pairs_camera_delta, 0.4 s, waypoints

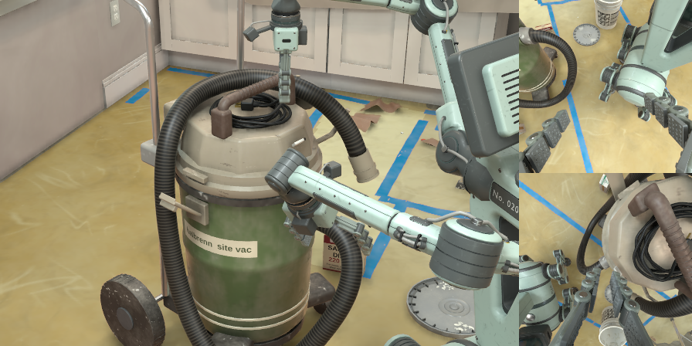R 56 -184 1824, 0 88 47, -3 -47 88, 19. L 146 137 1500, 41 57 71, 83 8 -55, 116. Camera 1529, 0 -88 -47

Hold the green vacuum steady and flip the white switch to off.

R: position x=+2 y=-13 z=+14 rotation rx=-0.1 ry=+6.2 rz=+3.4 grip=-18 | L: position x=+3 y=-4 z=+55 rotation rx=+4.6 ry=-6.3 rz=-15.2
